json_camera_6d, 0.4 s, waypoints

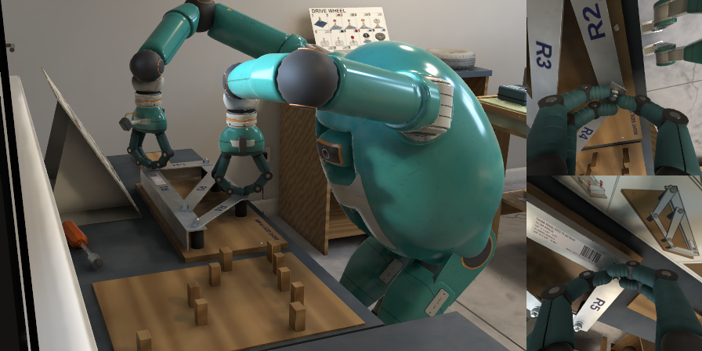R -259 -17 1538, -1 95 30, -84 -17 52, 1, tips 0 -12 130, 12 0 126, -12 14 132. L -45 39 1369, -1 95 31, 100 -2 9, 3, tips 0 12 129, 12 -13 132, -12 -3 128. Base. Camera 504, 1 -95 -30
{"right": {"position": [-0.259, -0.017, 1.538], "rotation": [-0.545, 0.243, -0.802, -0.838, -0.171, 0.518], "gripper": 0.001, "thumb": [0.000, -0.012, 0.130], "index": [0.012, 0.000, 0.126], "middle": [-0.012, 0.014, 0.132]}, "left": {"position": [-0.045, 0.039, 1.369], "rotation": [-0.088, -0.305, 0.948, 0.996, -0.016, 0.088], "gripper": 0.003, "thumb": [0.000, 0.012, 0.129], "index": [0.012, -0.013, 0.132], "middle": [-0.012, -0.003, 0.128]}, "base": [0.000, 0.000, 0.000]}

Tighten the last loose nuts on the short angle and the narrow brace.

{"right": {"position": [-0.260, -0.016, 1.540], "rotation": [-0.759, 0.183, -0.625, -0.651, -0.235, 0.722], "gripper": 0.004, "thumb": [0.000, -0.014, 0.129], "index": [0.012, 0.002, 0.126], "middle": [-0.012, 0.015, 0.131]}, "left": {"position": [-0.047, 0.040, 1.368], "rotation": [0.192, -0.296, 0.936, 0.981, 0.065, -0.181], "gripper": 0.005, "thumb": [0.000, 0.014, 0.130], "index": [0.012, -0.015, 0.132], "middle": [-0.012, -0.005, 0.128]}, "base": [0.000, 0.000, 0.000]}
